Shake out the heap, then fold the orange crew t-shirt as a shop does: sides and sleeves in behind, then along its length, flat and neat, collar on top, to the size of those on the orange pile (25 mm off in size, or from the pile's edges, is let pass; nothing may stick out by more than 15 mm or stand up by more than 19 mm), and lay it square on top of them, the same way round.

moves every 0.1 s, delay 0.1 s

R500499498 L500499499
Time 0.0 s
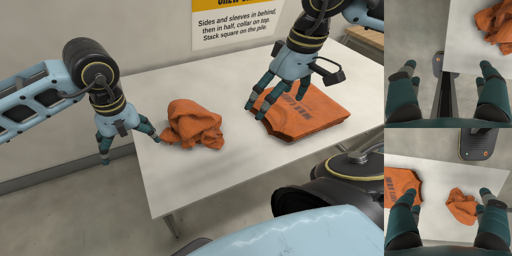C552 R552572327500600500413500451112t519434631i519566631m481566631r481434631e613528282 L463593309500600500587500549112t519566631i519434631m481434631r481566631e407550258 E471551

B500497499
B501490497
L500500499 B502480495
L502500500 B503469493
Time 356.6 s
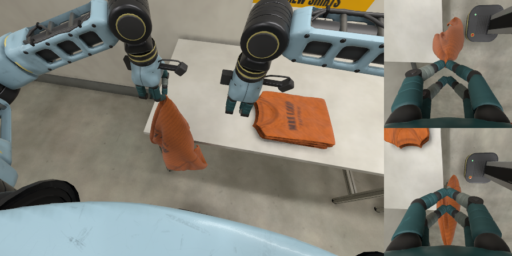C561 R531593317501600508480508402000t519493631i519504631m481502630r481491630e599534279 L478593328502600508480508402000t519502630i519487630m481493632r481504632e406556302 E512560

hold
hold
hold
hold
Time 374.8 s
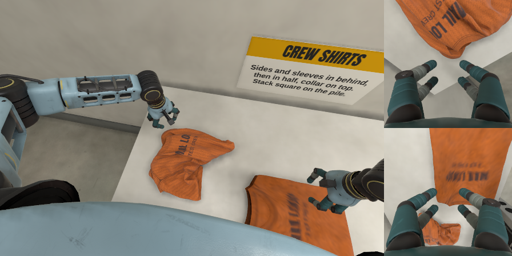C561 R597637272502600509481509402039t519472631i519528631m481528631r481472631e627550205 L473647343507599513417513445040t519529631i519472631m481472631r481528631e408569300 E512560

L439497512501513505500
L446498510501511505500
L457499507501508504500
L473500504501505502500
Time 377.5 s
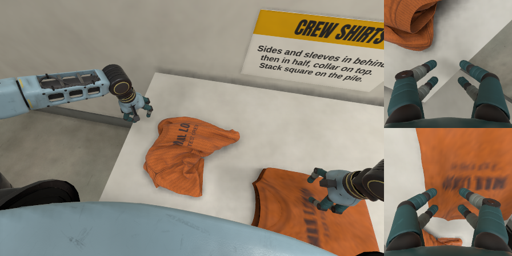C561 R597636272502600509481509402039t519472631i519528631m481528631r481472631e627550205 L449646348503599514409508461040t519529631i519472631m481472631r481528631e396562292 E512560

hold
R491500501500501501500t500492500i500508500m500508500r500492500
R480499504499502501500
R464497507499503501500
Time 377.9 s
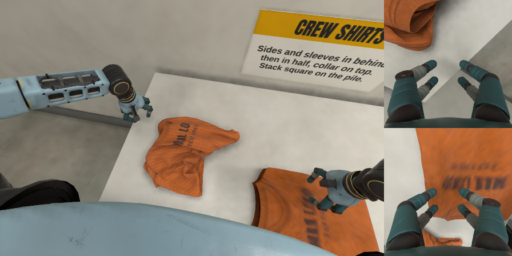C561 R597636272502600509480509402042t519471631i519529631m481529631r481471631e627550205 L449646348503599514409508461040t519529631i519472631m481472631r481528631e396562292 E512560

R453496510498504502500i500503500r500497500
R446496510498505502500
R443497510498506503500
R442497510498506503500e496504569
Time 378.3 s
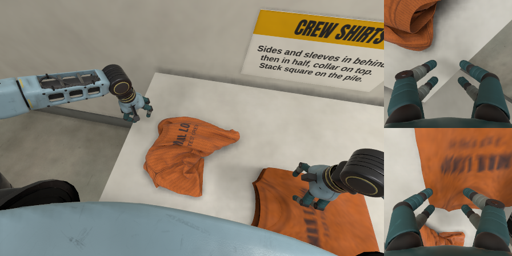C561 R583635275501600507476507403054t519465631i519535631m481535631r481465631e630551219 L449646348503599514408508461040t519529631i519472631m481472631r481528631e396562292 E512560

R442498510498506503500
R442498509498505502500
R443498508498505502500
R442498508498505503500
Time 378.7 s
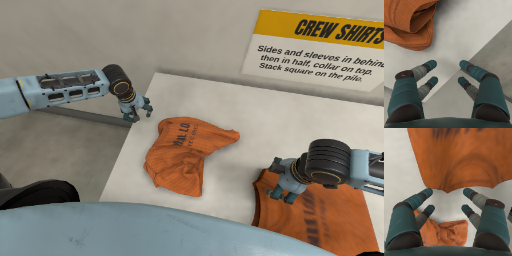C561 R564635279499600504469504405054t519465631i519535631m481535631r481465631e627553242 L449646348503599514409508461040t519529631i519472631m481472631r481528631e396562292 E512560

R442499507498506503500
R442500507498506503500
R442500506498506503500
R442500506498507503500e457512546
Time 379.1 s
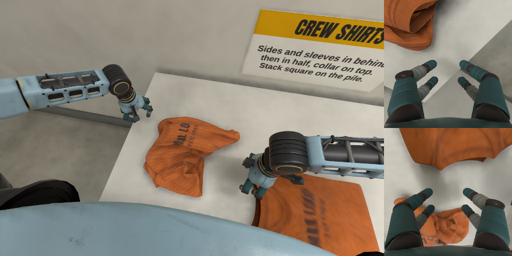C561 R545634281497600502463500407054t519465631i519535631m481535631r481465631e617557262 L449646348503599514409508461040t519529631i519472631m481472631r481528631e396562292 E512560

R442500505498508502500
R441502505499509501500
R440503505499509501500
R440505505498509501500
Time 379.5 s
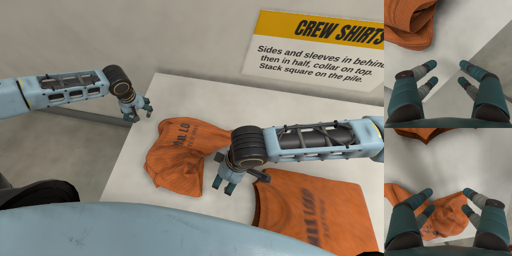C561 R526635283496600499455498410054t519465631i519535631m481535631r481465631e602561277 L449647348503599514409508461040t519529631i519472631m481472631r481528631e396562291 E512560

R440505505498509501500
R441507504498509500500
R442508504499510500500
R444510504499510500500
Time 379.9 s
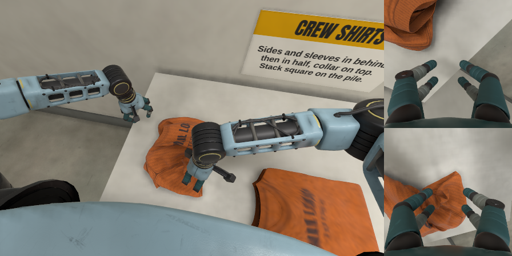C561 R506637285496600497446495416054t519465631i519535631m481535631r481465631e583567285 L449647348503599514409508461040t519529631i519472631m481472631r481528631e396562291 E512560

R445511505499509501500
R448512505499508501500
R451515506499507501500
R454522507
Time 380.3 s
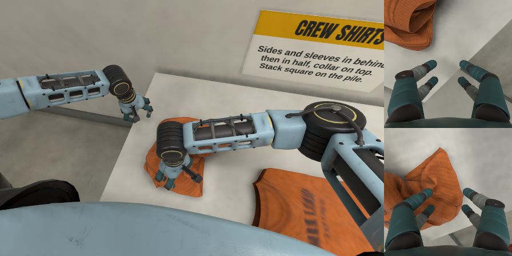C561 R487640286496600495438494422054t519465631i519535631m481535631r481465631e565572287 L449647348503599514409509461040t519529631i519472631m481472631r481528631e396562291 E512560

R458530507500503501500
R466531507
R475528506
R486518504
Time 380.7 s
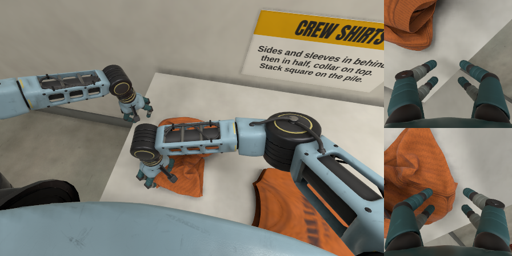C561 R472649288496600494434493425054t519465631i519535631m481535631r481465631e549577284 L449647348503599514409509461040t519529631i519472631m481472631r481528631e397562292 E512560

hold
hold
hold
hold
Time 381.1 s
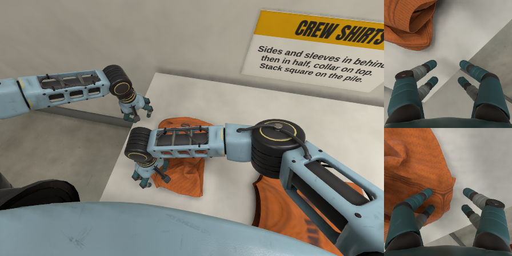C561 R468653289495600494434493425054t519465631i519535631m481535631r481465631e544579282 L449647348503599514409509461040t519529631i519472631m481472631r481528631e397562292 E512560

R501500500
hold
R501503499
R501508499
R501511499e496502498
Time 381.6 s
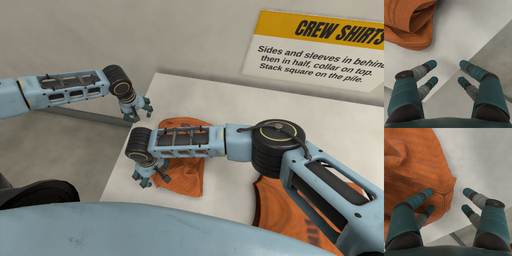C561 R468654290495600495434493425054t519465631i519535631m481535631r481465631e544579282 L449647348503599514409509461040t519529631i519472631m481472631r481528631e397562292 E512560

R501511499
R501508499
hold
hold
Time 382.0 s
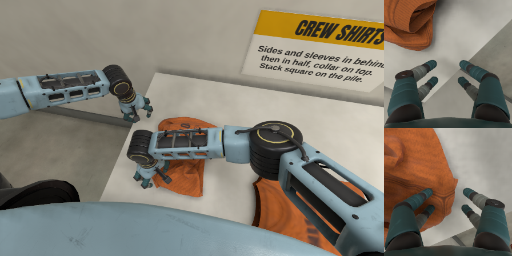C561 R468657290495600495434493425054t519465631i519535631m481535631r481465631e543580281 L449647348503599514409509461040t519529631i519472631m481472631r481528631e397562292 E512560

hold
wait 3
R502499498
hold
hold
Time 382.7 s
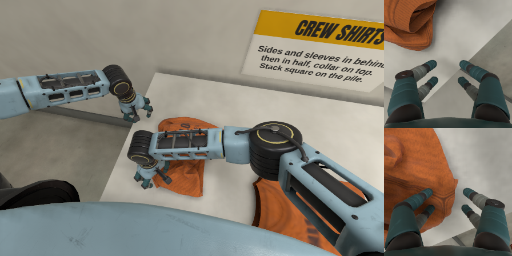C561 R469657290495600495434493425054t519465631i519535631m481535631r481465631e544580281 L449647348503599514409509461040t519529631i519472631m481472631r481528631e397562292 E512560

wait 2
R501501499
R501503499
R501504499
R501503499
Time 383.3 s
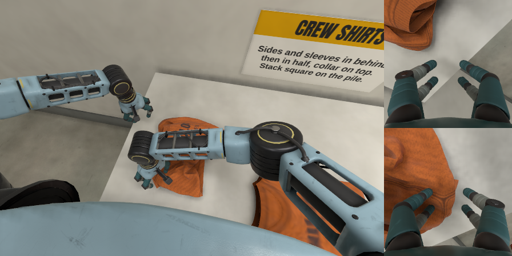C561 R469658290495600495434493425054t519465631i519535631m481535631r481465631e544580281 L449647348503599514409509461040t519529631i519472631m481472631r481528631e397562292 E512560

R501502499
hold
hold
hold
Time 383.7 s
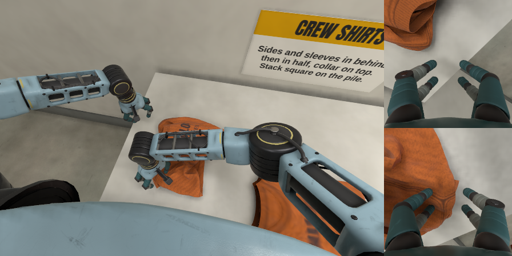C561 R469659290495600495434493425054t519465631i519535631m481535631r481465631e544581281 L449647348503599514409509461040t519529631i519472631m481472631r481528631e396562292 E512560

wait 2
R501499499e501503502 L501498499e499505500
Re502506504 Le498509499
Re503510506 Le497513498
Re503512506 Le496515498
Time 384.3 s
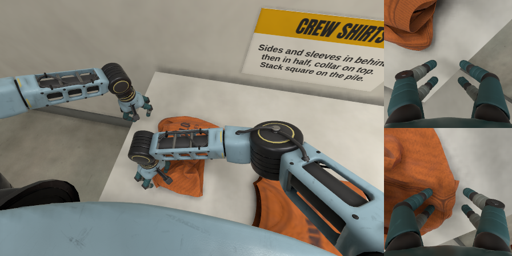C561 R469657290495600495434493425054t519465631i519535631m481535631r481465631e544579281 L449644348503599514409509461040t519529631i519472631m481472631r481528631e396561291 E512560

Re503514506 Le496516498
Re503515506 Le496516498
Re503514505 Le497516499
Re502512504 L501500498e498514499
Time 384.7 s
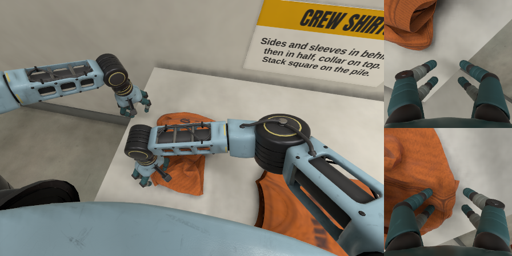C561 R469649290495600495434493425054t519465631i519535631m481535631r481465631e546576283 L449637348503599514409509461040t519529631i519472631m481472631r481528631e395558290 E512560

R500500499e501509503 Le499511500
Re500506502
hold
R501500499
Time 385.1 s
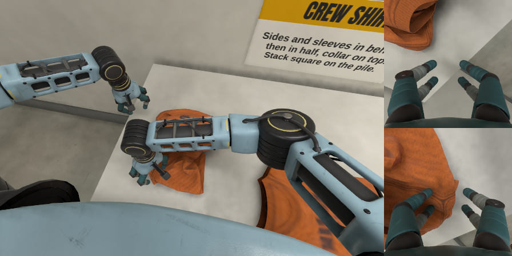C561 R469644290495600495434493425054t519465631i519535631m481535631r481465631e546574285 L449632348503599514409509461040t519529631i519472631m481472631r481528631e394557290 E512560

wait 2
R501501499
R501503499
R501505499
R501507499
